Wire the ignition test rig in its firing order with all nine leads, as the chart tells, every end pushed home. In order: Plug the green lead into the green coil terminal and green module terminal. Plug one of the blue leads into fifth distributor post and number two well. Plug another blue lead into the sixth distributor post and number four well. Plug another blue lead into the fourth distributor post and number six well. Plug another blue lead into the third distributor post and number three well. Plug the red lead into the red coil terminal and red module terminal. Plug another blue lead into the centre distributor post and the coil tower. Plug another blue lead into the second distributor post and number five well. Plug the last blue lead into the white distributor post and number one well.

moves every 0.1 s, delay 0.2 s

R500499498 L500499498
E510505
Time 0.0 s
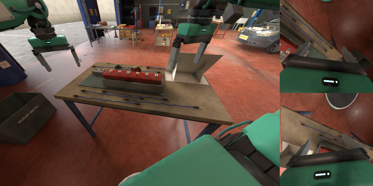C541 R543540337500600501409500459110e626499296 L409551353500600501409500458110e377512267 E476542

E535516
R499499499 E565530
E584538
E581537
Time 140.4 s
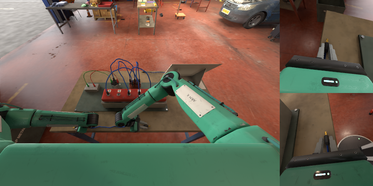C552 R512676308576565503503501400015e541585330 L383675303423563498497499600014e355585283 E500553

hold
hold
R502488500500500504500 L502489500501499496500
R503473502500500509500e520474511 L505476501501498491500e487479489
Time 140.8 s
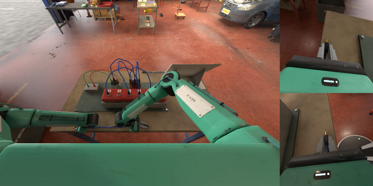C552 R512676308577564503503501400014e540585330 L383675303423563498497499600014e355585283 E500553

R510461508499501514500e539459516 L515468504501496487500
R517456514499502519500 L526467509502494484500
R523456521499502521500 L535471513503491482500
R526456527499502520500 L541475517504490482500
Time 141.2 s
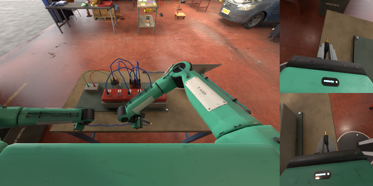C552 R515663310565576502502501400014e551575334 L388665305434575496493498600014e351577279 E500553

R526456532499502520500 L544478520505490484500
R524458534499502519500 L544479520505490484500
R520458537500503519500e570473477 L545478522506489484500
R516459540501502520500e561478474 L547477523507489484500e508496517
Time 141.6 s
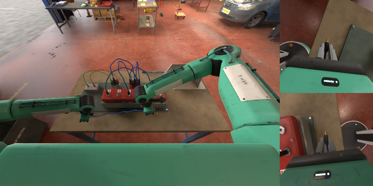C552 R525644323538593499499499400014e584556334 L405654313456590494477495597014e350573279 E500553

R512461545501501520500e552486474 L548476524507489483500e509494517
R508464549501502520500e541494477 L547474526508489483500e509497515
R503471554502502520500e528502483 L546475526509489483500e507499513
R497477558503501519500e514507491 L543476526509489483500e508500512
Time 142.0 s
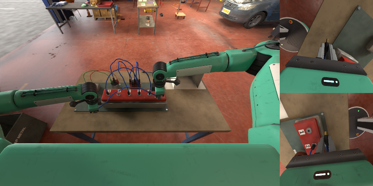C552 R531626342509600499497499400014e611546323 L425644324481598499460493591014e353572286 E500553

R491486561503500517500e500512501 L538478525509488484500e507501510
R486494562502500516500e490517508 L535480523510488485500e507502509
R481502561502500515500e480522514 L531482522510489486500
R477508559503500514500e473524518 L527484521510489486500
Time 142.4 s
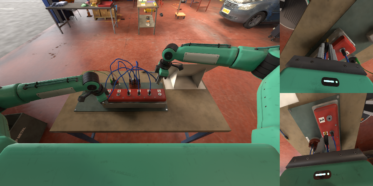C552 R529617369481598501496501400014e618548319 L443634336504599511443493582014e356572292 E500553

R470514554502499514500e464529519 L522487522511488486500
R463518549502499514500e457532520 L519489522511488486500
R456523539501498515500e452535518 L514493522512487486500
R452526527501498515500e452537515 L508498522512487486500
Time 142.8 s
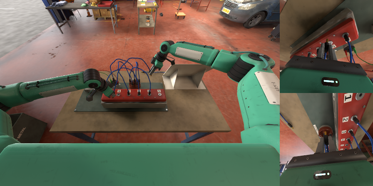C552 R518622394460592502497501400014e607559325 L454628346521593529428495569014e358574293 E500553

R455525515500498513500 L503504518512488488500
R462527505500498511500 L501511513510489491500
R474526500500499509500 L501515508508493494500
R485524497500499506500 L501517504506495496500
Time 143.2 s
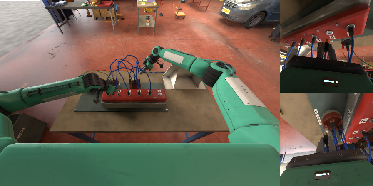C552 R500632406442581500501501400014e589572331 L458628355530582549415499553014e358578290 E500553

R493514497500500504500 L500512501
R498504497
hold
L501499498
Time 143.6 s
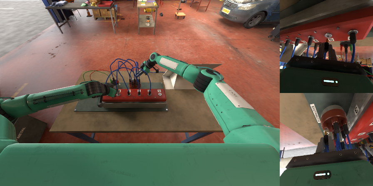C552 R494641406435576500501501400014e582582330 L457634357531576557412500548014e357584287 E500553

L501499499501500500500
R500499499 L501499499
R500501498 L501501498
R500505497499500499500 L500505498500500501500
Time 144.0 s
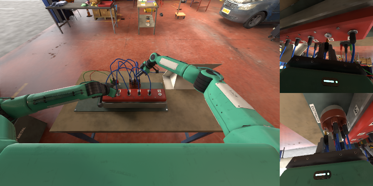C552 R494641406436576500501501400014e583582330 L457634357531576557412500548014e357584287 E500553

R500508497 L500508498
R500509498 L500509498
R501508499 L501509499
R501508499 L501508499
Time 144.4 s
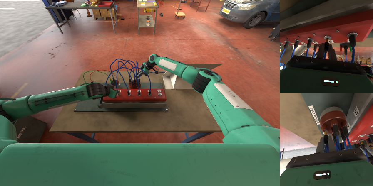C552 R493644405436577499501500400014e581583330 L457637357530576557412499548014e357585286 E500553

R501509499 L501509499
L501509499
hold
hold
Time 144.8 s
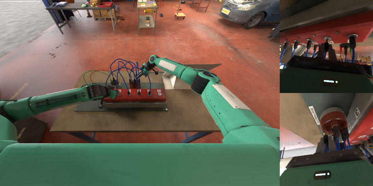C552 R493645406435576500501501400014e580585331 L457638358531575559412498548014e357587287 E500553

R500501499e497496502 L501505499
R500491499 L501499498
R502490498 L501492497
L500494496
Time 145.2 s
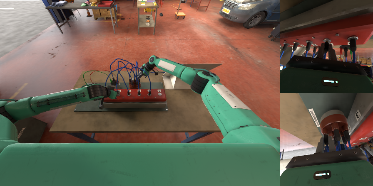C552 R493647405437577499501499400014e580585330 L457639357530577557412499548014e358587286 E500553

R502496498 L499498498
R501498497 L499499499
R499498498 L501499500
R499499499 L502499499
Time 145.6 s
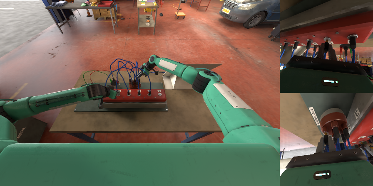C552 R493645405436577500501500400014e581583330 L457638357531576557412500548014e357586286 E500553

R500499500 L502499498
R501499501 L502500497
R502499500 L501500497
R502500499 L500501497
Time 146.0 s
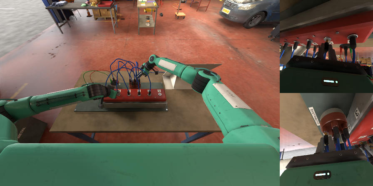C552 R493645405437577499501500400014e580583330 L457638357530576557412499548014e358587286 E500553

R501503498 L500504497
R501506498 L501507498
R500504499 L501506498
hold
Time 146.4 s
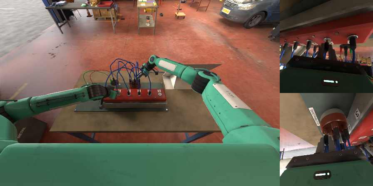C552 R493646405436577499501500400014e580584330 L457639357531576558412499548014e357587286 E500553

hold
L501500498500500500500
R501500499 L501501498
R501504499 L501504499e503499504
R501508499 L501508499
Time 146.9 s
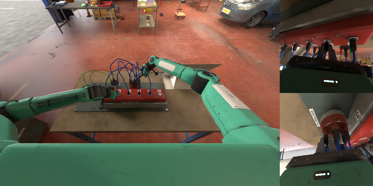C552 R493647405436577499501500400014e580585330 L457640357530576558412499548014e358588286 E500553

R501510499 L501510499
R500513499 L501512499
hold
hold
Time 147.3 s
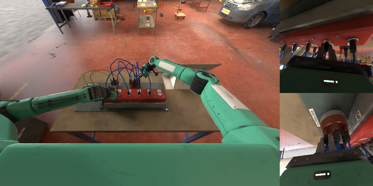C552 R493648407435576500501501400014e579586331 L457641359531575559412499548014e358588287 E500553

R501505499 L501505499
R501499499 L501499499
R501497499 L501497498
hold
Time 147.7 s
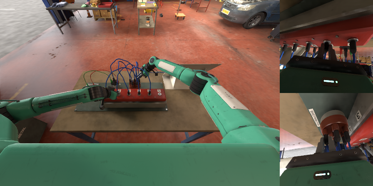C552 R493648407436576500501500400014e579586331 L457641359531575559412499548014e358588287 E500553

hold
R501497499500500500510 L501497498500500501510
R502497499500500500508 L501497498500500501508
R502498498
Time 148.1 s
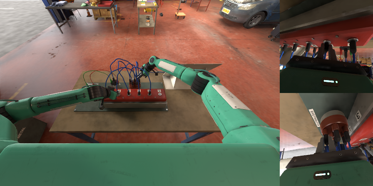C552 R493647405436577500501500400014e580585330 L457640357531576558412500548014e358587286 E500553

hold
R502498498 L500498498
R510488499 L496489491
R519478499500500499500e514485502 L493476483499501501500
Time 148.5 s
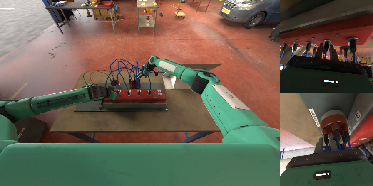C552 R493647405436577500501500400022e580585330 L457640357531576558412499548022e358587286 E500553

R526474498500499496500 L495464480497503503500
R529475499500499492500 L498455481494504506500
R530481501500500488500 L501448486491506509500
R530486502500500486500 L503444493490508511500e510466527
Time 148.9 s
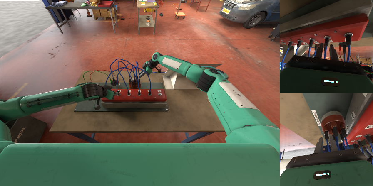C552 R501640405438579499501500400022e587579330 L455630351530578555413498549022e354581283 E500553

R531491501500499484500 L504442500489509513500
R531493501500499482500 L504442507489509514500
R532494500500500481500 L502444515489510515500
R533495499500500480500e493477504 L498447522490511515500
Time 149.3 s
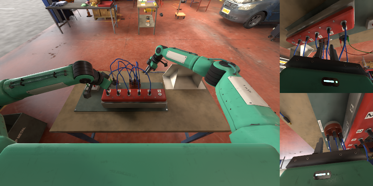C552 R514633406456590499502500400022e591569331 L455607348522589541419493559022e357567293 E500553

R535498499500500480500 L495456529490512516500
R535500498501500479500 L493465533490512516500
R533504497501500481500 L495480531491510515500
R528504496500500484500 L496493526493508513500e526482519
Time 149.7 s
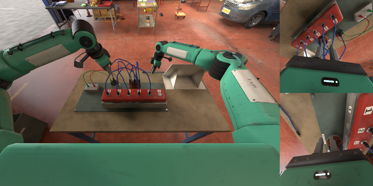C552 R530632407488599500502500400022e590559332 L453583360504598521435486575022e372551311 E500553

R517502497500500490500 L498498515496505508500e514485509
hold
L499499498501500500500
hold
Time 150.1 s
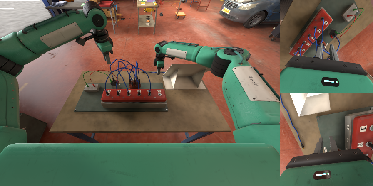C552 R539633406507600500502500400022e589556332 L452580368491599512445485582022e379545315 E500553

hold
hold
R501501498 L501501500
R500501498
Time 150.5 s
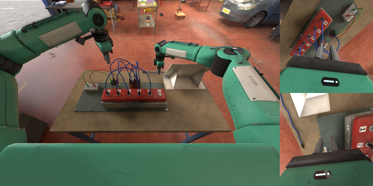C552 R539633406507600501502500400022e590556332 L452579369491599513445485582022e379545315 E500553

hold
hold
hold
B502498500
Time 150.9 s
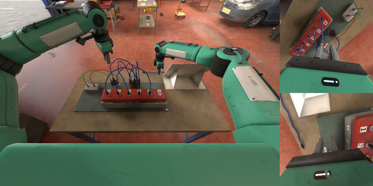C552 R539633406507600500502500400022e589557332 L452580369491599513445485582022e379545315 E500553

B507494500
B514488500
B522481500
B529474500
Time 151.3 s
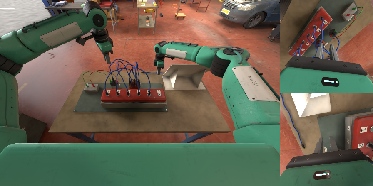C552 R539633407507600501502501400022e590557332 L452580369491599513445485582022e379545316 E500553

B535469500
B540465500
B544462500
B546460500
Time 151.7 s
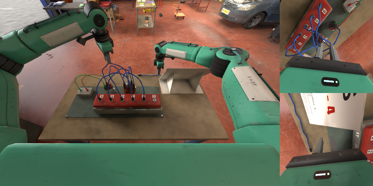C552 R539634406507600500502500400022e587557330 L452580369491599513445485582022e378545313 E500553

B548458500
B550457500
B548458500
B545460499
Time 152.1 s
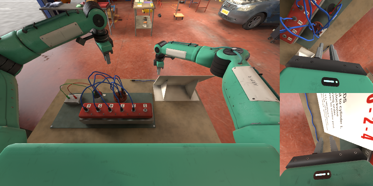C552 R539633406507600501502500400022e587557330 L452580369491599513445485582022e377545313 E500553

B542463500
B538467500
B532472500
B526477500
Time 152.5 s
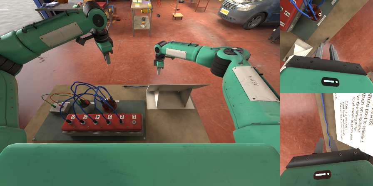C552 R539633406507600500502500400022e587557329 L451580369491599513445485582022e376545313 E500553

B519483500
B511491500
hold
hold
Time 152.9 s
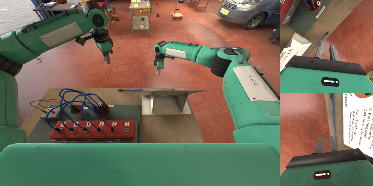C553 R539634405507600500502500400022e588556330 L451580368491599512445485582022e377545313 E500553

hold
hold
hold
hold
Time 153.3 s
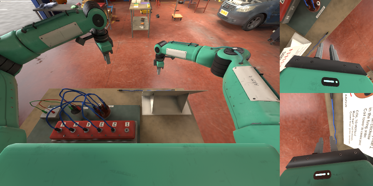C552 R539633406507600501502501400022e590556333 L452580369491599513445485582022e379545316 E500553

hold
hold
hold
hold
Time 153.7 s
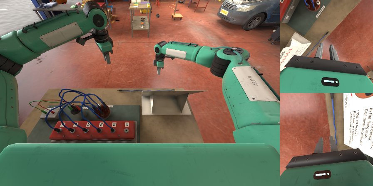C552 R539633406507600500502500400022e589557332 L452580369491599513445485582022e379545315 E500553

R512504495500500493500 L499508507497504506500e512497508
R523509491500500486500 L497520515493508512500e521492513
R530513491500500483500 L499534519491510515500e529492517
R534515490500501481500 L501546520491510516500e536495520
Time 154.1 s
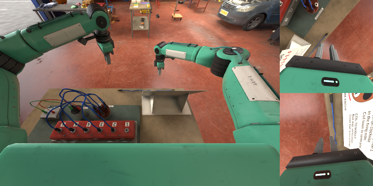C552 R543635405514599500502500400022e590556332 L451583371486599510449484585022e381544317 E500553

R532516490500501481500 L501552518493510516500e538507521
R529516489500500483500 L501556515494510516500e538519520
R526516489500500484500 L501558512494509516500e540526519
R525516489500500485522 L501559511495508515522e541529517
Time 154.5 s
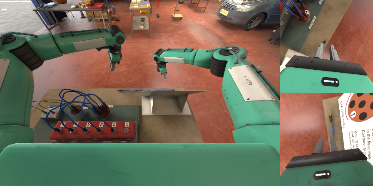C552 R556642401541591500501500400022e588556332 L450604380463593500466487593022e394543324 E500553

R525516489500500486500 L501559511496508515500e541531514
R524516490501500487500 L500558511497509515500e542535511
R523518490501500487500 L500559510498509514500e542539508
R521518491500500488500e494525499 L499556509499508513500e542538505
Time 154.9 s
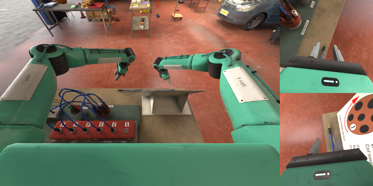C552 R567649397560580501501500400044e587559333 L450629386442582498481489598044e411554331 E500553

R517519492500500489500e496528497 L497550507500506512500
R515518493500500491500e490522500 L497541506500505510500
R511517495500500493500 L496533503500505507500
R508515497501500495500 L495526501501504505500
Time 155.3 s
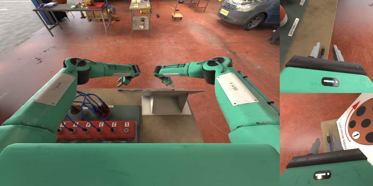C552 R577659393574568501501500400044e584569332 L449655391426567503494489599044e430573333 E500553

R505509497 L497514499
R501501498500500499500
R500499499 L500499499
hold
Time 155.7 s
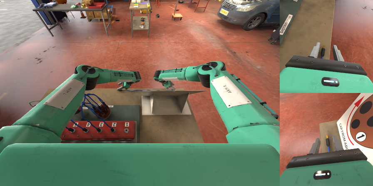C552 R579664393577564501501501400044e583573332 L448662392423564506498489599044e434579332 E500553

R500501499500500500477 L500501499500500500477
R502510499e497514497 L503511498
R504519499500499500500e497524495 L505521497499501500500
R504520499e495523495 L504522498
